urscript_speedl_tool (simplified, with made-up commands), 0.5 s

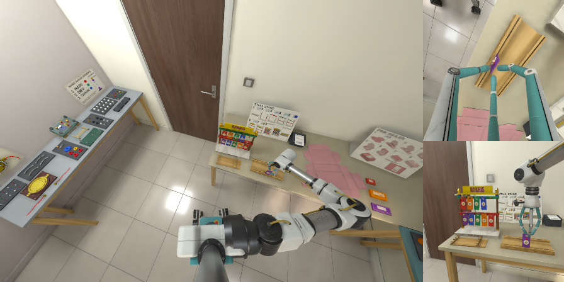R 479 1093 395, 1 100 4, 32 -4 95, 21, tips 0 -17 199, 15 9 200, -15 9 199. Base. Camera 1195, -1 85 53, 100 1 0

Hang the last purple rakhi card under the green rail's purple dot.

speedl(in_tool([0.000, 0.000, 0.000, 0.00, 0.00, 0.00]), a=5)
rq_move(239)
set_thumb([0.000, 0.010, 0.000])
set_index([-0.008, -0.006, 0.000])
set_middle([0.008, -0.006, 0.000])
set_base([0.000, 0.000, 0.000])
